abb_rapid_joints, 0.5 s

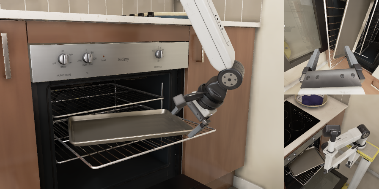R joints -61 102 107 35 -63 118, 311 163 78, 65 11 -75, 75 8 66, 68. Camera -185 675 306, 78 -58 -21, -60 -80 0
MoveAbsJ [-61.0,102.5,106.6,35.2,-62.9,118.0], vmax, fine, tool0;
g_MoveTo 67.6;

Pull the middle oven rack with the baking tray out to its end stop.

Stop;
